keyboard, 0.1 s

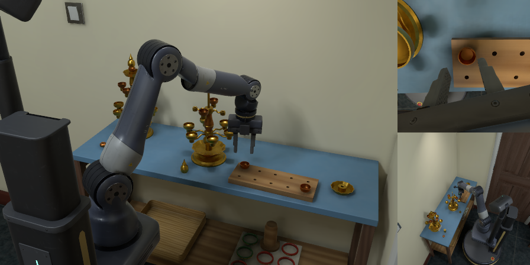R 146 682 1193, -1 100 0, 99 1 -13, 44. Base. Camera 774, -1 46 89, 100 1 0

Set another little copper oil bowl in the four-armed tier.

> d1 f6
